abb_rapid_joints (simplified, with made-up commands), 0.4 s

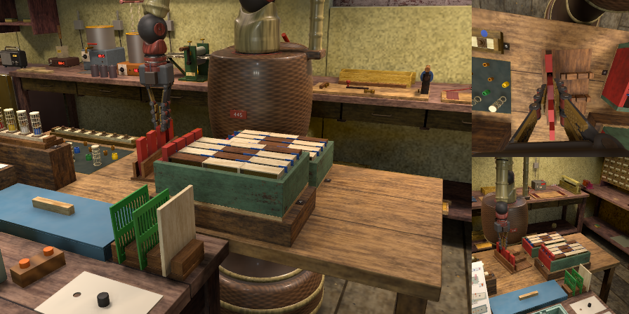R joints 24 11 49 104 1 16 -35, 411 -164 859, 0 1 -100, -17 99 1, 13. Torso joints 297. Base. Camera 1450 569 1211, -85 -40 -35, -42 91 -2
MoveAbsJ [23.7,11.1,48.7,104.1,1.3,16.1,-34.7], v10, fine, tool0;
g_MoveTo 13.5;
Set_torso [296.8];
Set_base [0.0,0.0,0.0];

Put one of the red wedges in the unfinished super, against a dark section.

MoveAbsJ [23.6,5.8,45.9,107.3,1.1,21.0,-34.4], v150, fine, tool0;
g_MoveTo 7.4;
Set_base [0.1,0.0,0.0];
